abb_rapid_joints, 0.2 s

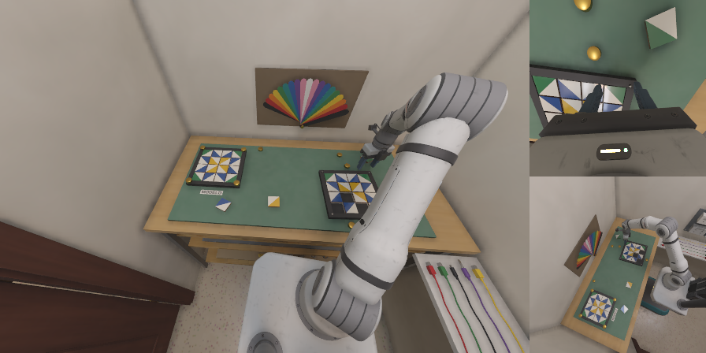R joints 21 38 92 0 50 -42, 605 -207 74, 0 1 -100, 35 -93 -1, 58. Torso joints 467. Base. Camera -1 162 672, 61 10 -78, 16 -99 0
MoveAbsJ [20.9,38.1,92.2,0.4,49.8,-42.0], vmax, fine, tool0;
g_MoveTo 57.8;
Set_torso [467.2];
Set_base [0.0,0.0,0.0];

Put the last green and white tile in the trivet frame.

MoveAbsJ [21.0,45.3,78.5,-0.2,56.1,-49.3], vmax, fine, tool0;
Set_base [-0.1,0.0,0.0];
